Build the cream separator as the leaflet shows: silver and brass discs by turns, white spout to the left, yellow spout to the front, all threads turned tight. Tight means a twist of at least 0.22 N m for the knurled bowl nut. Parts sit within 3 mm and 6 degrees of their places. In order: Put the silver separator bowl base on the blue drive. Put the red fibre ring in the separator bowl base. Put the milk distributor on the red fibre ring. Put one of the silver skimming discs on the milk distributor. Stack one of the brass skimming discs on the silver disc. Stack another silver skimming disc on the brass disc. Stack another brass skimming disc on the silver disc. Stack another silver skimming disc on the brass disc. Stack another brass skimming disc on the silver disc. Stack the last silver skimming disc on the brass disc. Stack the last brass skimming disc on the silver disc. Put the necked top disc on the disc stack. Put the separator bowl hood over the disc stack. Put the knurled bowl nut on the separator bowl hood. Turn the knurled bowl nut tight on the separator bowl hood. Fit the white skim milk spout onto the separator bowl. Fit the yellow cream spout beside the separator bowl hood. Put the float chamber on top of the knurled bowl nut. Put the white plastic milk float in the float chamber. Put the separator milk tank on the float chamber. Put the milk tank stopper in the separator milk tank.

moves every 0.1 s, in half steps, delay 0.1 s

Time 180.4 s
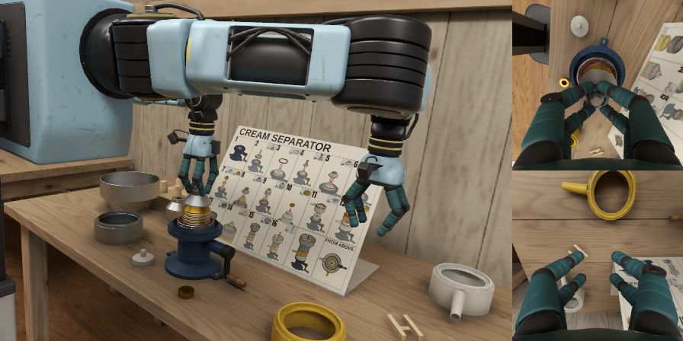C513 R564563422500600500422499562037t519474632i519527631m481526631r481475631e534496352 L473569474500600500540500592002t520507629i519488630m481490630r481511630e405514509

hold
hold
L494498499
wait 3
L496500499
L496502499
L496506499
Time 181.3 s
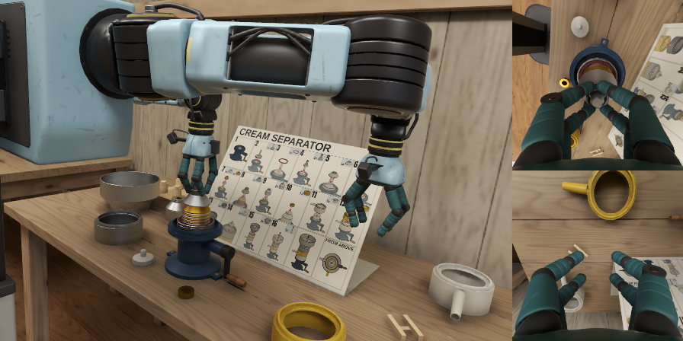C513 R564563422500600500422499562037t519474632i519527631m481526631r481475631e534496352 L473568474500600500540500592002t520507629i519488630m481490630r481511630e405514509

L496508499
hold
hold
hold
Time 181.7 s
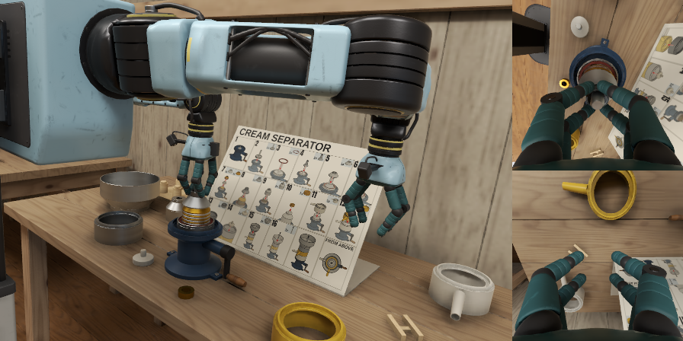C513 R564563422500600500422499562037t519474632i519527631m481526631r481475631e534496352 L473570474500600500540500592002t520507629i519488630m481490630r481511630e405514509

L498500500
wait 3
L496502499
L496508501
L496512501
L498512500
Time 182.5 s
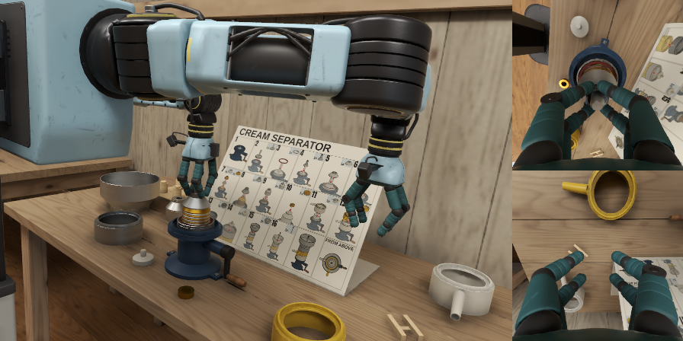C513 R564563422500600500422499562037t519474632i519527631m481526631r481475631e534496352 L473570474500600500540500592002t520507629i519488630m481490630r481511630e404515509

L498510500
hold
hold
L496502499
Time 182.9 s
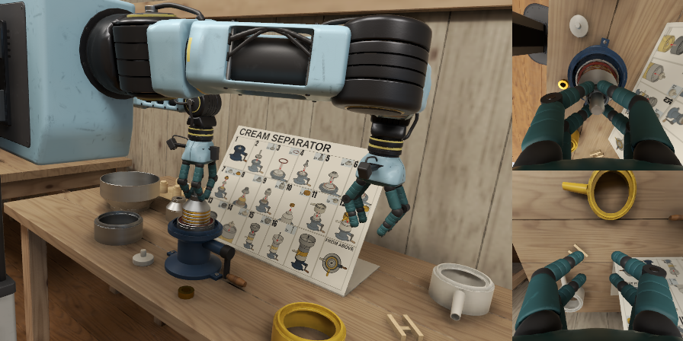C513 R564563422500600500422499562037t519474632i519527631m481526631r481475631e534496352 L473572474500600500540500592002t520507629i519488630m481490630r481511630e404516509

hold
hold
Lt499494497i500516492m500515492r500483492
L498500500t499514503i500494501m500493501r500506501
Lt499537504i500468503m500467503r500533503
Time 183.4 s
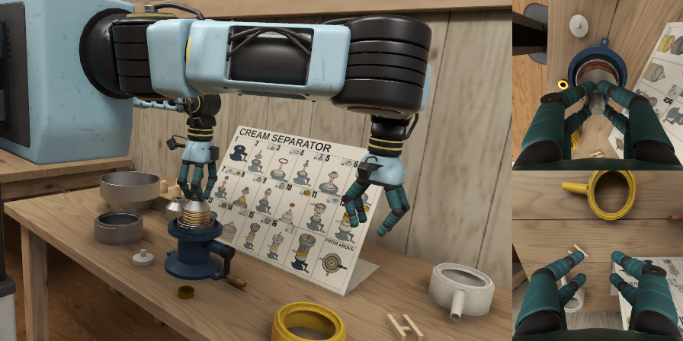C513 R564563422500600500422499562037t519474632i519527631m481526631r481475631e534496352 L473572474500600500540500592002t520507629i519488630m481490630r481511630e404516509

L498496500t499543502i500459501m500458501r500542500
L496476499t499536499i500461499m500460499r500539499
L496454501t499517498i500479498m500478498r500521498
L492430515m500491499
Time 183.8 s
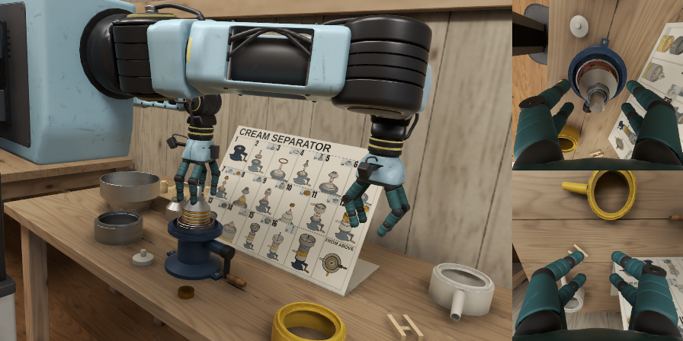C513 R564563422500600500422499562037t519474632i519527631m481526631r481475631e534496352 L473570474500600500540500592083t519551632i519451632m481451632r481549632e404515509

L485422536i500498500
L472442579
L460476620m500501500
L450508646
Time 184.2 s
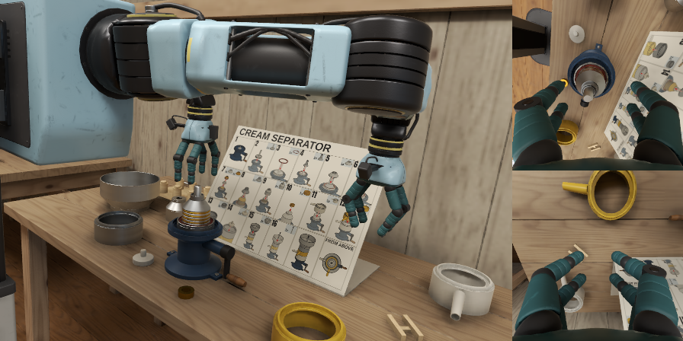C513 R564563422499600500422499562037t519474632i519527631m481526631r481475631e534496352 L470560482500600500540500592091t519553631i519446631m481446631r481553632e401510512

L447530658
L446542660
L446548660
L447552658
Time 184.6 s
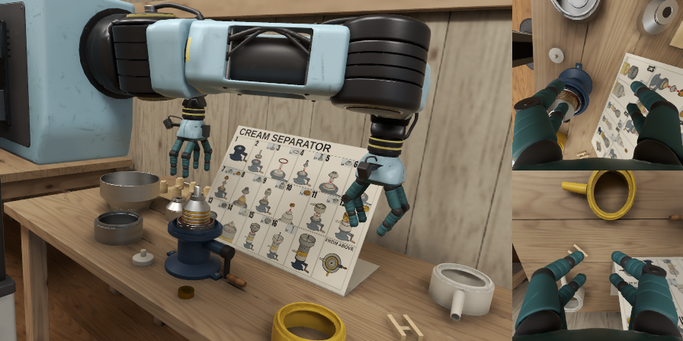C513 R564563422500600500422499562037t519474632i519527631m481526631r481475631e534496352 L463564504500600499540501592091t519553631i519447631m481447631r481553632e387510516

L447558656
L447566654
L450574650
L452586638504500501500
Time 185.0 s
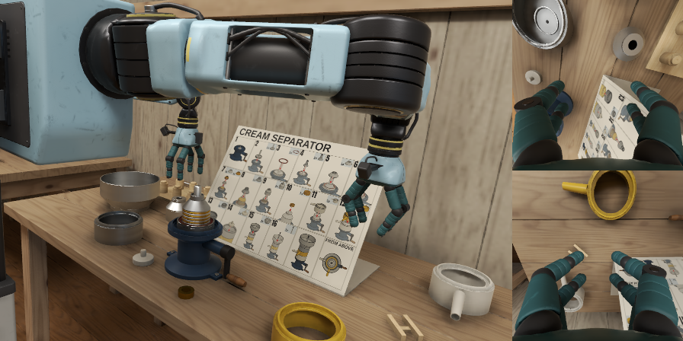C513 R564563422500600500422499562037t519474632i519527631m481526631r481475631e534496352 L456573529500600499540501592091t519553631i519447631m481447631r481553632e380512516

L458594623
L467592590
L479584560
L488560529
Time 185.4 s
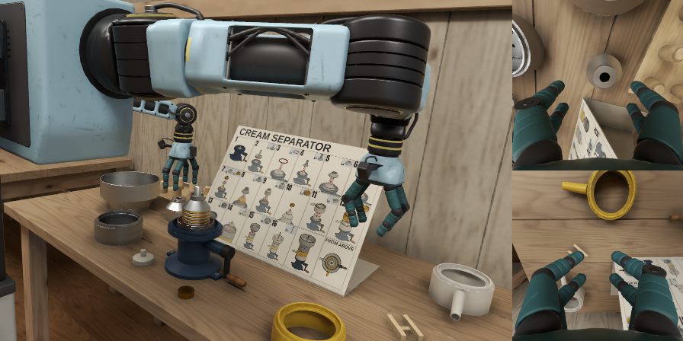C513 R564563422500600500422500562037t519474632i519527631m481526631r481475631e534496352 L448589551500600499540502592091t519553631i519447631m481447631r481553632e383516515

L494536513
L498516502
hold
hold
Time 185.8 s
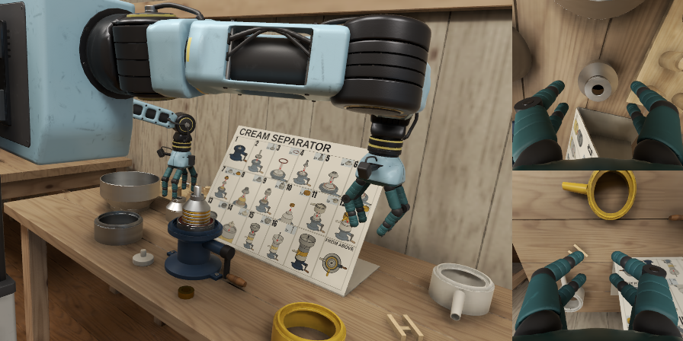C513 R564563422500600500422499562037t519474632i519527631m481526631r481475631e534496352 L447595554500600500540500592091t519553631i519447631m481447631r481553632e386519514

hold
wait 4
L496516501
L495532503
L495554503
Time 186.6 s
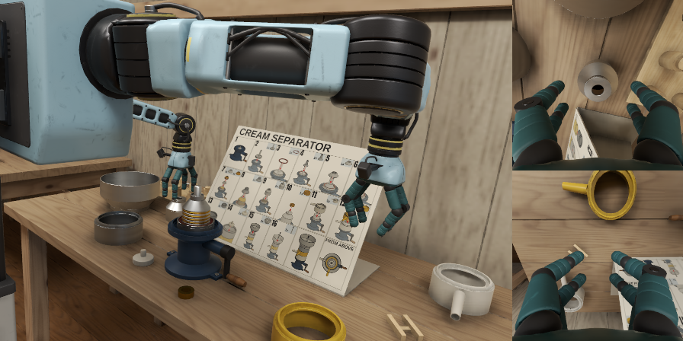C513 R564563422500600500422499562037t519474632i519527631m481526631r481475631e534496352 L447596554500600500540500592091t519553631i519447631m481447631r481553632e386519513

L496566501
L496570499
L498566498
L498548498
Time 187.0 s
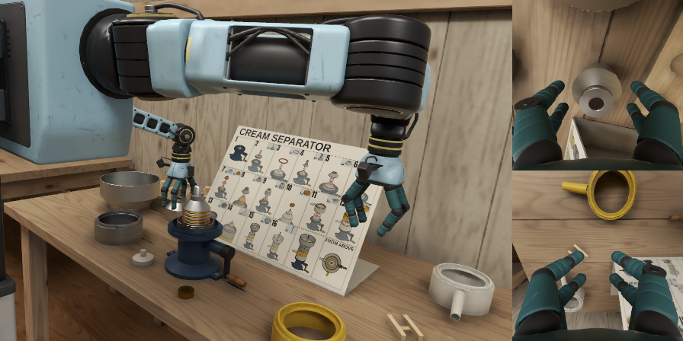C513 R564563422500600500422500562037t519474632i519527631m481526631r481475631e534496352 L447604555500600500540500592091t519553631i519447631m481447631r481553632e390523511

L498530498
hold
hold
hold
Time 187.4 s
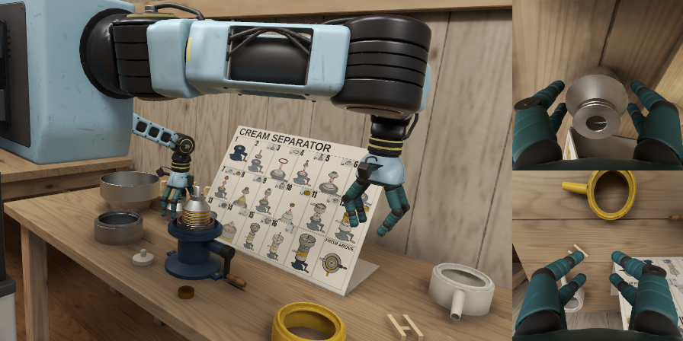C513 R564563422500600500422499562037t519474632i519527631m481526631r481475631e534496352 L447612555500600500540500592091t519553631i519447631m481447631r481553632e393526509

hold
L496498499500498500500t500495500i500505500m500505500r500496500
Lt500489500i500511500m500511500r500489500
Li500511500m500511500
Lt500490500i500511500m500510500r500490500
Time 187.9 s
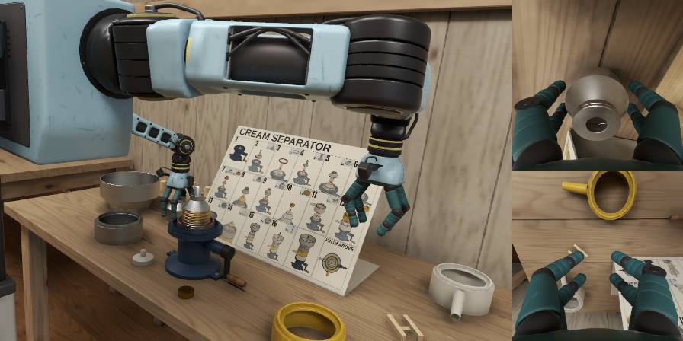C513 R564563422500600500422499562037t519474632i519527631m481526631r481475631e534496352 L447612555499600500540500592082t519549632i519450631m481451631r481550632e393526509

Lt500499500i500503500m500503500r500498500
Lt500493500i500513500m500514500r500487500
Lt500484498i500526497m500528496r500474497
Lt500479497i500532494m500535494r500467494
Lr500467494
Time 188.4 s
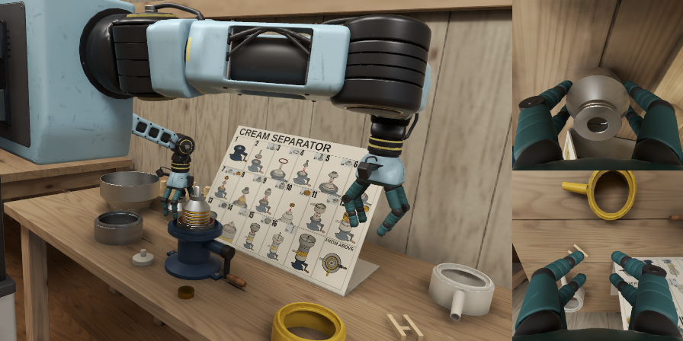C513 R564563422500600500422499562037t519474632i519527631m481526631r481475631e534496352 L447612555499600500539500592066t519541631i519459632m481458632r481543632e393526509

L498496498r500468494
L499478496t500482498i500529495m500532494r500470495
L501456492500502498500t500483498i500528495m500530495r500471495
L506428473i500527495m500529495r500472496
L512408447t499484498
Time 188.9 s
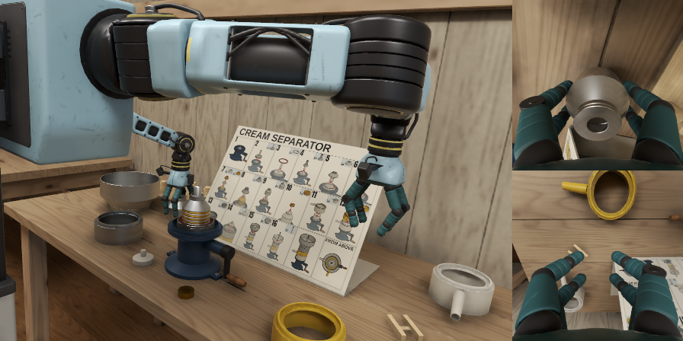C513 R564563422500600500422499562037t519474632i519527631m481526631r481475631e534496352 L447610554500600500540500592065t519541631i519459632m481458632r481542632e392525510

L522392416i500526496r500473496
L530386393m500528495
L534384378
L535386370498500502500e492458513
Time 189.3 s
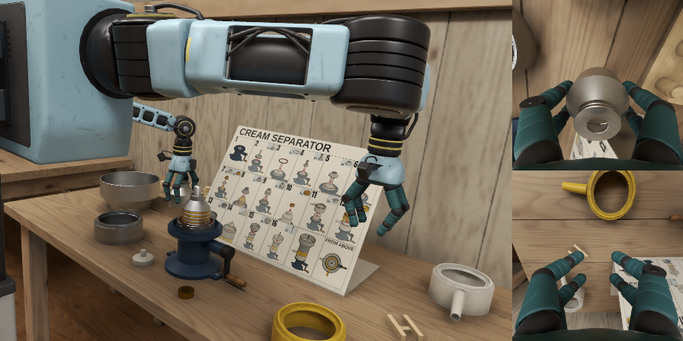C513 R564563422500600500422499562037t519474632i519527631m481526631r481475631e534496352 L450596546501600501540499592065t519541631i519459632m481458632r481542632e382519514

L538390366
L538392364
L538396362
L541396360
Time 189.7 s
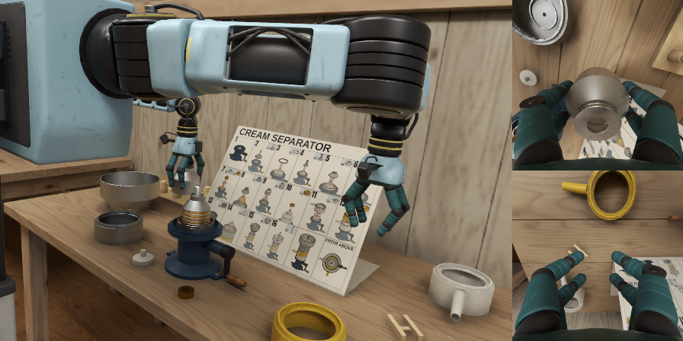C513 R564563422500600500422499562037t519474632i519527631m481526631r481475631e534496352 L456578525500600501540499592065t519541631i519459632m481458632r481542632e381513516

L541400358
L541404356
L542414352
L542428350
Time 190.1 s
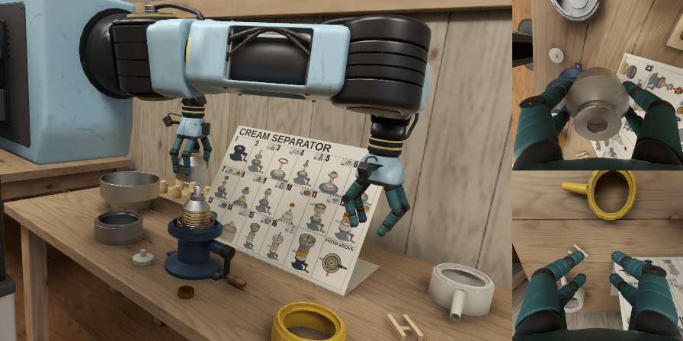C513 R564563422500600500422499562037t519474632i519527631m481526631r481475631e534496352 L464560500500600501540499592065t519541631i519459632m481458632r481542632e389508516

L538468366
L530512391
L518552430
L507576463
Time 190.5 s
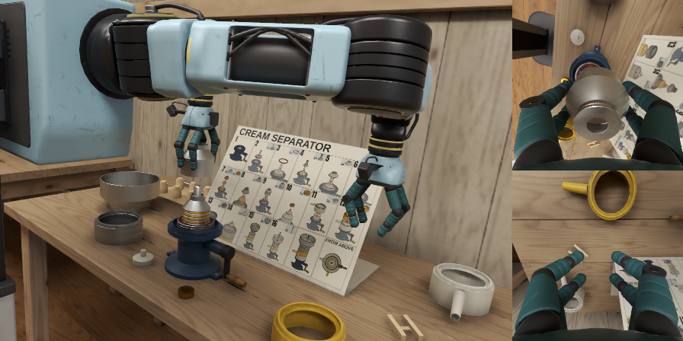C513 R564563422500600500422499562037t519474632i519527631m481526631r481475631e534496352 L471553479500600501540499592065t519541631i519459632m481458632r481542632e403507512

L500582486
L497578495
L496558497
L496534499
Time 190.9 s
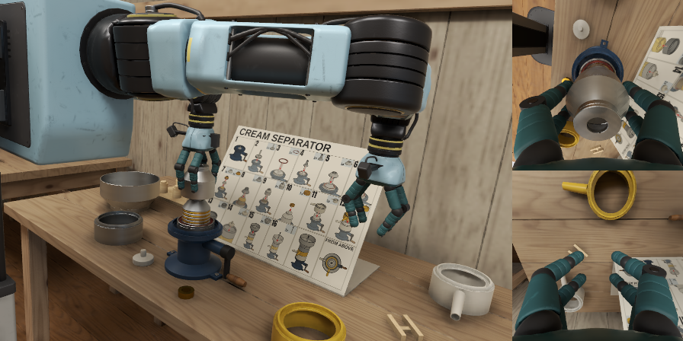C513 R564563422500600500422500562037t519474632i519527631m481526631r481475631e534496352 L472566474499600500540500592065t519541631i519459632m481458632r481542632e405513510

hold
hold
L498500500
hold
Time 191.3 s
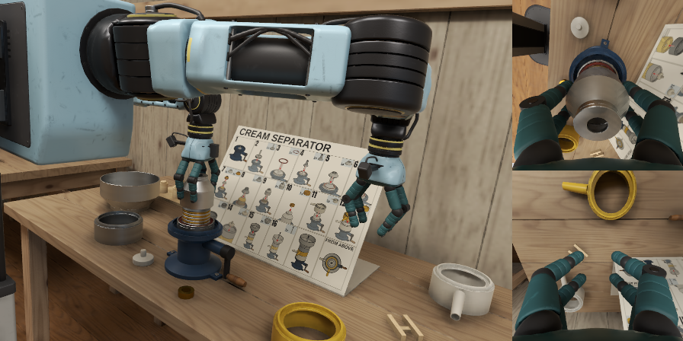C513 R564563422500600500422499562037t519474632i519527631m481526631r481475631e534496352 L472571474500600500540500592065t519541631i519459632m481458632r481542632e404515509

hold
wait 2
L496516499
L498534500
L498550500
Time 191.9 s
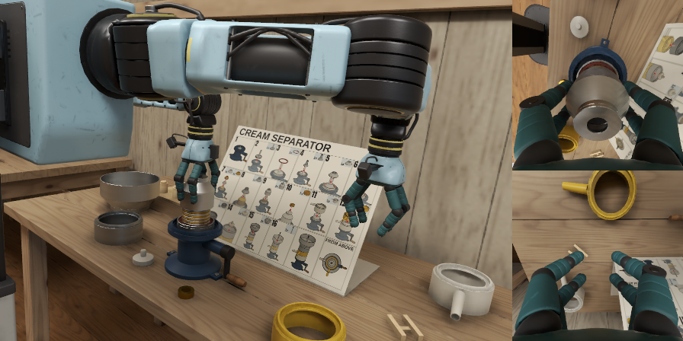C513 R564563422500600500422499562037t519474632i519527631m481526631r481475631e534496352 L472572474500600500540500592065t519541631i519459632m481458632r481542632e404515509

L496554499
L496542499
L496526499
hold
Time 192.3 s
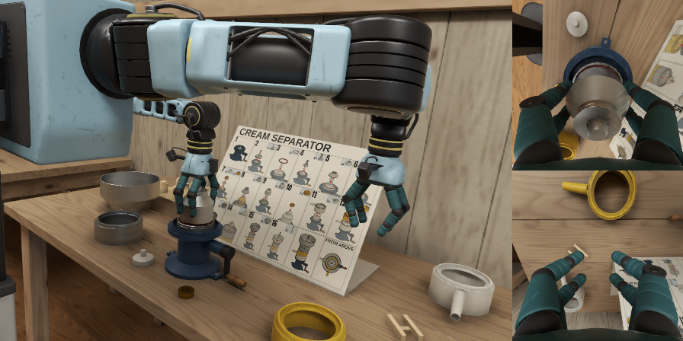C513 R564563422500600500422499562037t519474632i519527631m481526631r481475631e534496352 L472580474499600500540500592065t519541631i519459632m481458632r481542632e404518508

hold
L498500500
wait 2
Rt500503499i500497499m500498500r500503500 Lt500492500i500513499m500514499r500487499
Rt500507498i500490498m500491498r500509498 Lt500499500i500499500m500499500r500499500
Rt500503499i500497499m500497499r500503499 L496498499t500502500i500498500m500498500r500502500
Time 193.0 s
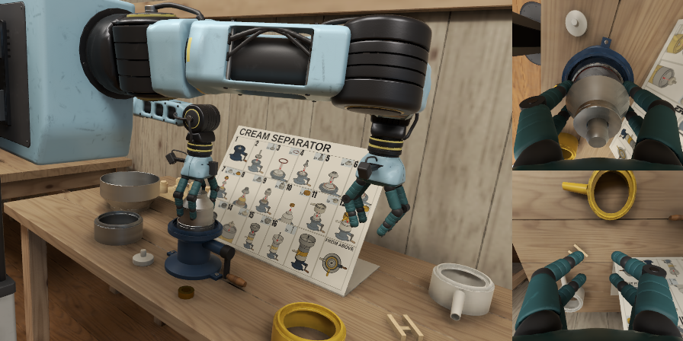C513 R564563422500600500422499562036t519474631i519526631m481526631r481475631e534496352 L473581474500600500540500592065t519541631i519459632m481458632r481542632e404519508

R494500499t500507499i500490498m500491498r500509498 L496494499t500504500i500496500m500496500r500504500
R477506503500492500500t500501500i500498500m500498500r500502500 L496478499t500509500i500493500m500493500r500508500
R456514508500484500500t500505499i500491498m500492498r500509498 L498460500t500509500i500492500m500492500r500509500
R425528513500470500500t500497501i500504502m500504502r500496502 L498434500t500505500i500495500m500496500r500504500
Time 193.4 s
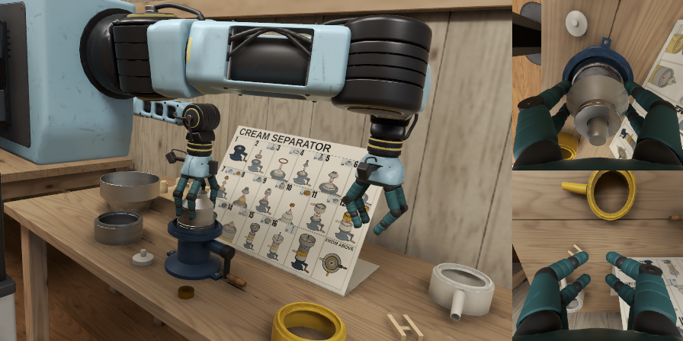C513 R564563422500600500422499562023t519480630i519519630m481519629r481481630e534496352 L472581474500600500540500592072t519544631i519456632m481455631r481545632e404519508

R396538519500460500500 L496414501
R373548526500450500500i500506502r500493502 L491398505
R359554528500446500500 L482396514t500499500
R350558529500442500500 L456416540
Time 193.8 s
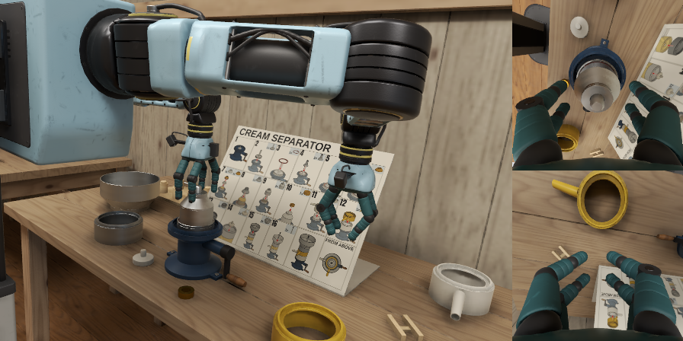C513 R549569425500600500411500545026t519478631i519521631m481521631r481480631e534497352 L472568474500600500540500592084t519551631i519450632m481449632r481551632e404514510

R346560528502440500500 L427442570
R344560530502438502500 L401470595
R344560530502440502500 L389490607
R344562530500440502500e514528599 L385506611
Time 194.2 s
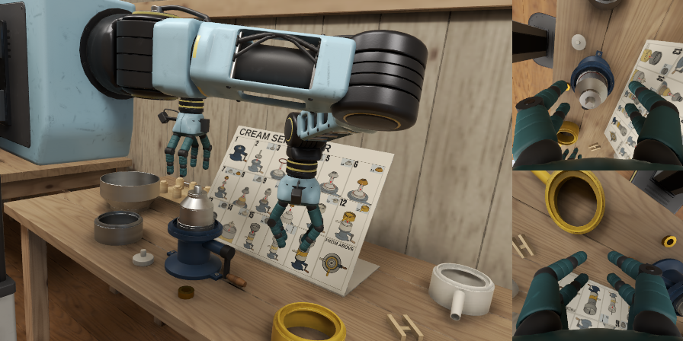C513 R525579430501600500401501513027t519478631i519522631m481522631r481478631e536500358 L463557483501600500540500592084t519550631i519450632m481450632r481551632e393509515

R346564528500440502500e510530613 L385516613
R348568528500438502500 L383520612
R353570527502440502500 L385520611
R361574526502442500500 L392520602
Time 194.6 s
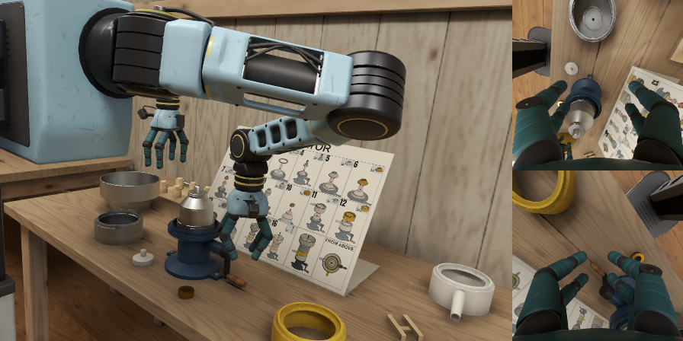C513 R501590435500600499402500479027t519478631i519522631m481522631r481478631e538505375 L445558502501600500540500592084t519550631i519450632m481450632r481551632e370508516

R371578524502446500500 L404518589
R398574520502454500500 L423514570
R425566513502462502500 L444508550
R459548506502474502500 L467504530
